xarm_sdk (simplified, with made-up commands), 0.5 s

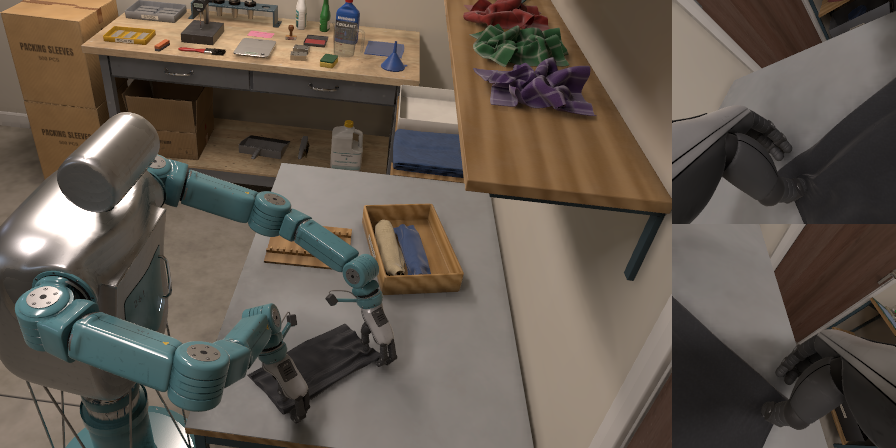R 502 -106 821, -5 4 -100, 73 -68 -7, 36, tips 15 21 124, 21 73 126, 4 72 125. L 675 78 822, -5 5 -100, -73 68 7, 37, tips 15 -21 124, 21 -73 125, 4 -73 125. Base. Camera 642 -938 1960, -7 80 -59, 99 13 6
right.set_servo_cartesian([501.7, -105.9, 821.5, -176.1, 0.1, 47.1])
right.set_gripper_position(323)
right.move_thumb(15.1, 21.2, 124.2)
right.move_index(21.1, 72.8, 125.8)
right.move_middle(3.9, 72.4, 125.0)
left.set_servo_cartesian([674.7, 78.2, 821.5, 176.0, 0.1, -132.6])
left.set_gripper_position(326)
left.move_thumb(15.3, -20.7, 124.1)
left.move_index(21.0, -72.6, 125.2)
left.move_middle(3.9, -72.6, 125.5)
base.move(0.0, 0.0, 0.0)

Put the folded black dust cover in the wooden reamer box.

right.set_servo_cartesian([512.1, -116.2, 821.5, -180.6, 0.2, 47.1])
right.set_gripper_position(316)
right.move_thumb(15.1, 21.4, 123.8)
right.move_index(21.1, 72.6, 125.8)
right.move_middle(3.9, 72.7, 124.9)
left.set_servo_cartesian([685.5, 68.4, 821.9, 180.7, -0.3, -132.7])
left.set_gripper_position(327)
left.move_thumb(15.3, -20.0, 124.0)
left.move_index(21.0, -73.2, 125.4)
left.move_middle(3.8, -72.8, 125.5)
base.move(0.0, 0.2, 0.0)
